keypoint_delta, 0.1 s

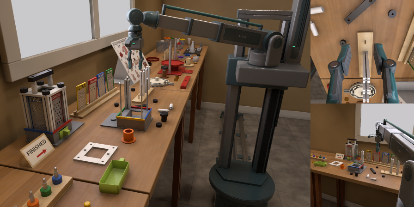R -92 292 1221, 0 100 0, -97 0 23, 37. Base. Camera 508, 1 37 93, 100 -2 0

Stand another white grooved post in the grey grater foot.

R514512574499499499500499500 B500500500
